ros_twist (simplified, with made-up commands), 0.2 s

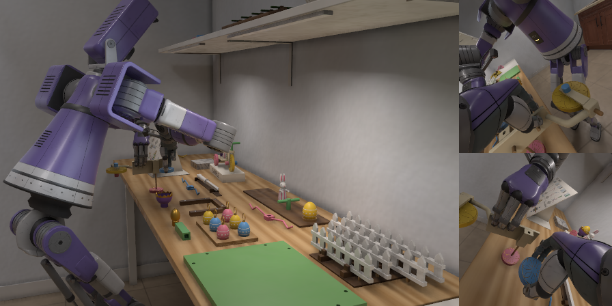R 397 71 116, 1 0 -100, 69 72 1, 53, tips 15 12 124, 24 81 125, 7 81 125, -10 43 56. L 343 194 128, -15 -10 -98, 55 81 -17, 2, tips 16 -39 124, 21 -58 127, 4 -55 125, -12 -52 121. Base. Camera -693 -1308 476, 72 68 -17, 69 -73 0

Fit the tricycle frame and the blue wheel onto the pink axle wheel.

right_twist: {linear: {x: 0.000, y: 0.000, z: 0.000}, angular: {x: 0.00, y: 0.00, z: 0.00}}
right_gripper: {position: 0.039}
right_thumb: {thumb_x: 0.000, thumb_y: 0.000, thumb_z: 0.000}
right_index: {index_x: 0.000, index_y: 0.000, index_z: 0.000}
right_middle: {middle_x: 0.000, middle_y: 0.000, middle_z: 0.000}
right_ring: {ring_x: 0.000, ring_y: 0.000, ring_z: 0.000}
left_twist: {linear: {x: 0.000, y: 0.001, z: -0.018}, angular: {x: 0.00, y: 0.00, z: 0.00}}
left_gripper: {position: 0.000}
left_thumb: {thumb_x: 0.000, thumb_y: 0.000, thumb_z: 0.000}
left_index: {index_x: 0.000, index_y: 0.000, index_z: 0.000}
left_middle: {middle_x: 0.000, middle_y: 0.000, middle_z: 0.000}
left_ring: {ring_x: 0.000, ring_y: 0.000, ring_z: 0.000}
cmd_vel: {linear: {x: 0.000, y: 0.000}, angular: {z: 0.00}}
